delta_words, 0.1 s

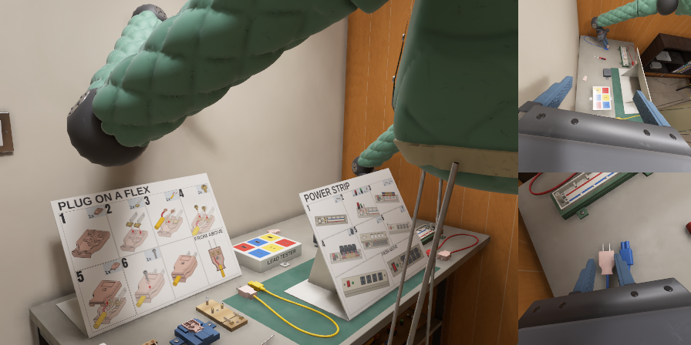R 467 488 1523, 26 77 -59, -92 0 -40, 34. L -128 -10 1159, 66 62 42, 55 -2 -84, 110. Base. Camera 517, 0 21 98, 100 0 0

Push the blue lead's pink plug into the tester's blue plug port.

R right 1 down 4 near 4 tipaway 0 L near 2 tipaway 0 B500500500
